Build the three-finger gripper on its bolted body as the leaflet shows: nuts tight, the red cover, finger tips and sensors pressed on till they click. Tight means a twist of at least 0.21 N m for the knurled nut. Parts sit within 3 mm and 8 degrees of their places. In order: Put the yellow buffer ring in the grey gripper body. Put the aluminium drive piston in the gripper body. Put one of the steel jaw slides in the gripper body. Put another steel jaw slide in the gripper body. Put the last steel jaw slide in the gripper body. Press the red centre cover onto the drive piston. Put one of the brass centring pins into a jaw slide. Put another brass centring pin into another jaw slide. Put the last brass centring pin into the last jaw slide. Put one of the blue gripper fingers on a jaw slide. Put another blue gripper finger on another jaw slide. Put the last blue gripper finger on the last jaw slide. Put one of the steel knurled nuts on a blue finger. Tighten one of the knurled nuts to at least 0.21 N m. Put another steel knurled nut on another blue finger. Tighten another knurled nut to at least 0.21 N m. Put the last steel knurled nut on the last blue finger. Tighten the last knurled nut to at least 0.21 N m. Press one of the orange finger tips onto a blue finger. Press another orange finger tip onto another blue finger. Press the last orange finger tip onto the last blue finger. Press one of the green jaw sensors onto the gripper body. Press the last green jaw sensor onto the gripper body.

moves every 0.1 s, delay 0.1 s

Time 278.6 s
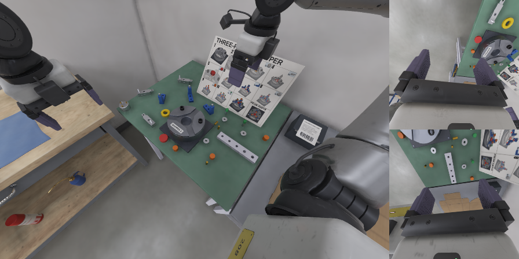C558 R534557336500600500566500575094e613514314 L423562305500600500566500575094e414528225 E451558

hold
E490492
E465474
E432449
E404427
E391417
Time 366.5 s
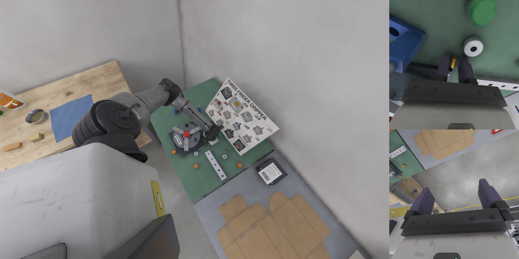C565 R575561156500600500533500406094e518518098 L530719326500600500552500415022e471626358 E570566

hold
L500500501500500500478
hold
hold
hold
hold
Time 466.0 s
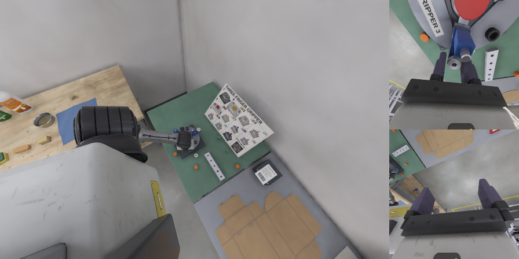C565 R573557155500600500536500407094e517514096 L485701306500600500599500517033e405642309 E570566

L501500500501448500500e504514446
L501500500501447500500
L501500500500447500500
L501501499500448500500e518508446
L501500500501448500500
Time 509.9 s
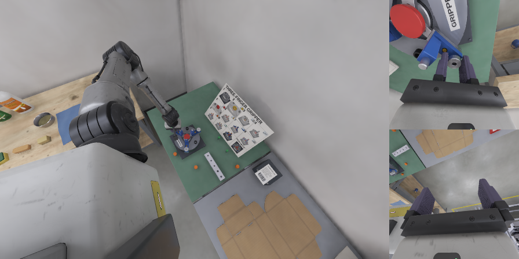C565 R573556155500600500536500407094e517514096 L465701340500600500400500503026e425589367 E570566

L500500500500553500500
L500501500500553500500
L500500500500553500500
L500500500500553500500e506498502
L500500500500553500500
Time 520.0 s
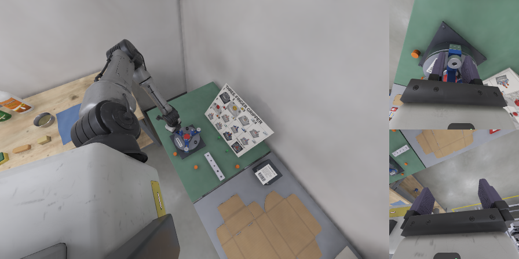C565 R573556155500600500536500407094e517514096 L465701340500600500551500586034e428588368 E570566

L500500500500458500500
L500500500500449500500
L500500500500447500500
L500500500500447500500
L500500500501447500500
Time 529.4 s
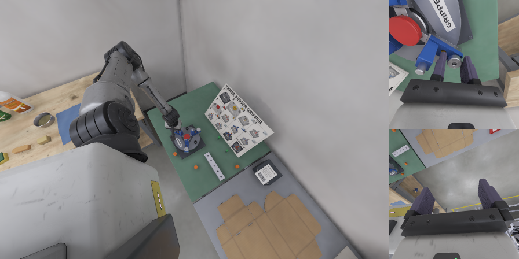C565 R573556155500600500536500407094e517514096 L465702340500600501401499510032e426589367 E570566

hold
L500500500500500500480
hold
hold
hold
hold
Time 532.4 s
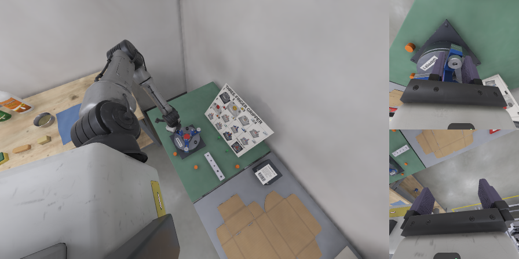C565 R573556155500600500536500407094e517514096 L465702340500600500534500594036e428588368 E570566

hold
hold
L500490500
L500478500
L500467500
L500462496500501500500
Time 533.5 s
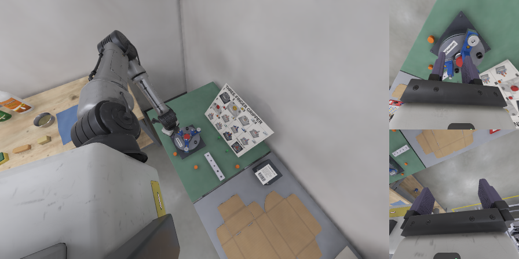C565 R573556155500600500536500407094e517514096 L465685325500600500546500589036e425581369 E570566

L499530463500509500500
L500535468500507500500e522543490
L500538472500506500500
L500539479500505500500
L498539485500504501500
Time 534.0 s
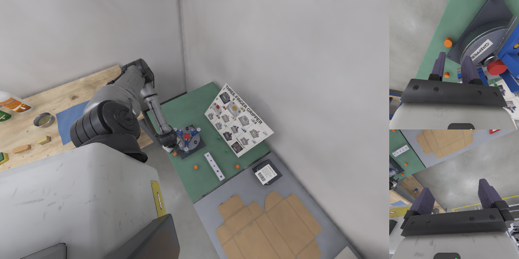C565 R573556155500600500536500407094e517514096 L465704307500600500559500581036e435604364 E570566

L499532492
L500523496500501500500
L500511499
L500503500
hold
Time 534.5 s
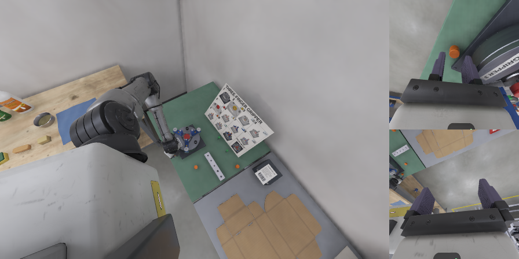C565 R573556155500600500536500407094e517514096 L465717304499600500561500579036e440615359 E570566

hold
L500505501
L500511501500501499500
L500513500
L500512499
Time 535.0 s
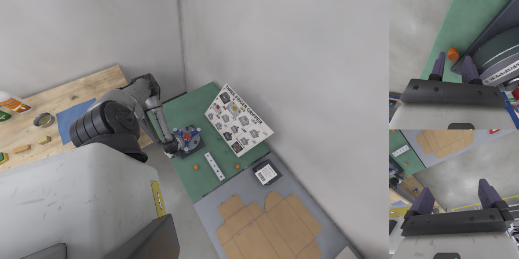C565 R573556155500600500536500407094e517514096 L465720304500600500562500579036e440617358 E570566

L500510501
L499507500
L499504500
hold
hold
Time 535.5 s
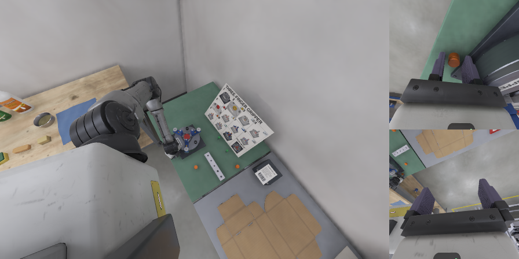C565 R573556155500600500536500407094e517514096 L465724304500600500562500579036e441619356 E570566

hold
L500500500500500500474
hold
hold
hold
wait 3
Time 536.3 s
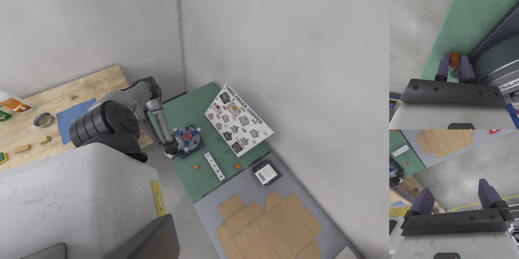C565 R573556155500600500536500407094e517514096 L465724304500600500562500579022e441619356 E570566

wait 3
L500490500
L500479500
L501469501500499500500
L503462502
L507458504500497500500
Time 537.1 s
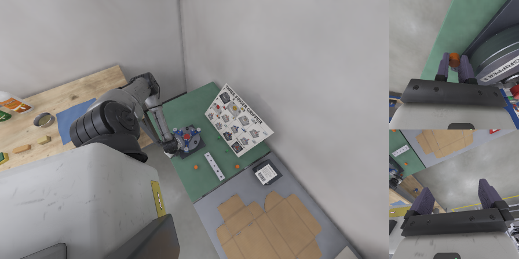C565 R573556155500600500536500407094e517514096 L465713304500600500561500579022e439612361 E570566

L510457507500495500500
L513458509500493500500
L517459511500492500500
L521462514500491500500
L524466517500489500500
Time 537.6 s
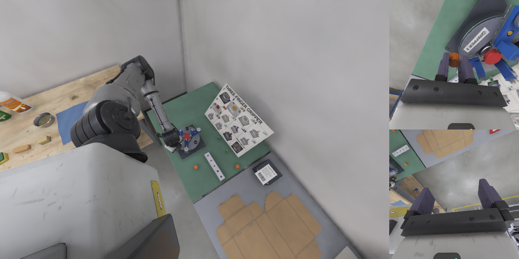C565 R573556155500600500536500407094e517514096 L471692308500600500553499585022e436600366 E570566

L527474518500487500500
L528483518500487500500
L522498514500490500500
L513508509500493500500
L506508504
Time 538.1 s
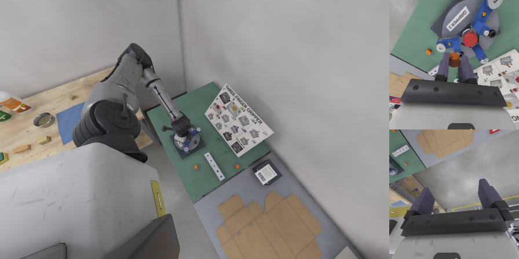C565 R573556155500600500536500407094e517514096 L484681317500600500534500594022e437592369 E570566

hold
hold
hold
L500503500
L500507501
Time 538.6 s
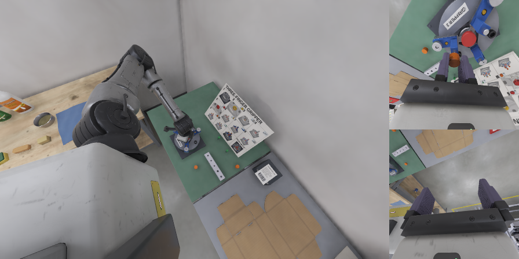C565 R573556155500600500536500407094e517514096 L485684319500600500531500595022e438594369 E570566

L500508501
L500508500
L500508500
L500508500
L500508500
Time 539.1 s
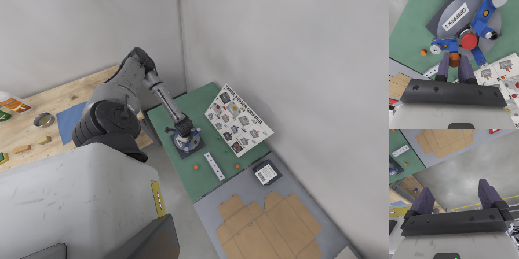C565 R573556155500600500536500407094e517514096 L485687319500600500531500595022e439596368 E570566

L500509500
L500509500
hold
L500506500
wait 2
L500502500
L500499500
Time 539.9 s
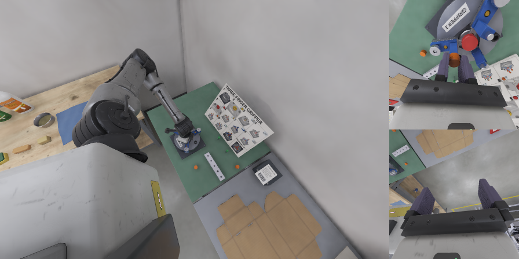C565 R573557155500600500536500407094e517514096 L485689319500600500531500595022e439597368 E570566

hold
L500499500499500500500
hold
hold
L500499500500500500510
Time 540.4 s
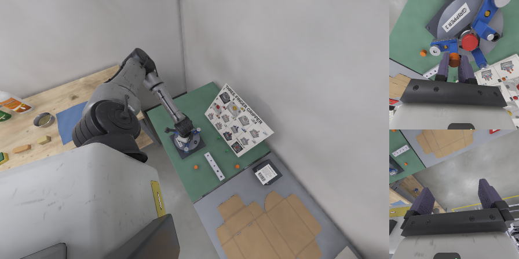C565 R573556155500600500536500407094e517514096 L485688319500600500531500595022e439596368 E570566

hold
hold
hold
hold
hold
L501489498500499500505
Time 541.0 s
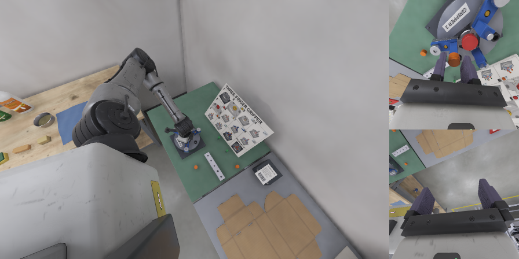C565 R573556155500600500536500407094e517514096 L485688319500600500531500595032e439596368 E570566

L502479494500497500500
L507479483500493500500
L512488470500488500500
L516505461500485500500
L516520460500484501500
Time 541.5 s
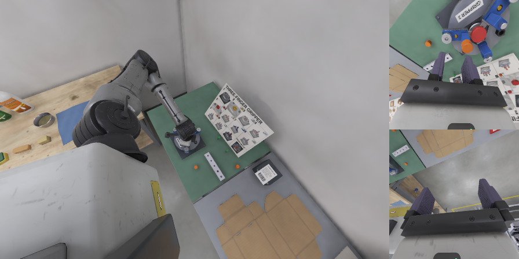C565 R573556155500600500536500407094e517514096 L490682307500600500515500599037e444602366 E570566

L515529462500485501500
L514534464500486500500
L513537467500487499500
L512539470500488499500
L510541475500490500500
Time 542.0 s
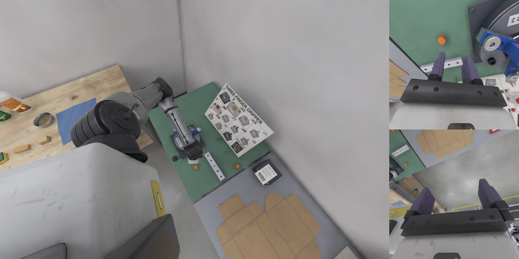C565 R573556155500600500536500407094e517514096 L498699289500600500490500600037e455621355 E570566

L508540480500492500500
L505533488500495500500
L502524494
L501512499
L500504500
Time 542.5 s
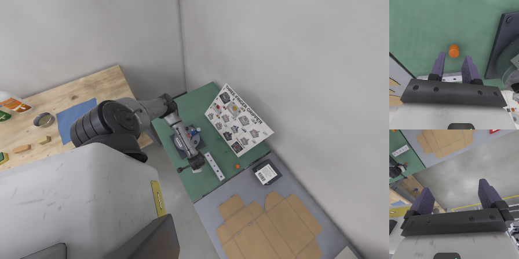C565 R573556155500600500536500407094e517514096 L501717282500600500480500598037e460635343 E570566

hold
hold
L500507500500499500500
L500515500
L500517499
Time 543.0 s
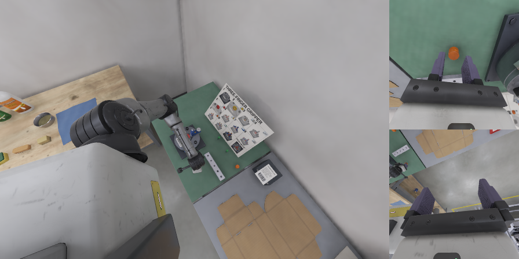C565 R573556155500600500536500407094e517514096 L501719282500600500479500598037e460635342 E570566

L500516500
L500513500
L500508500
L500504500
hold
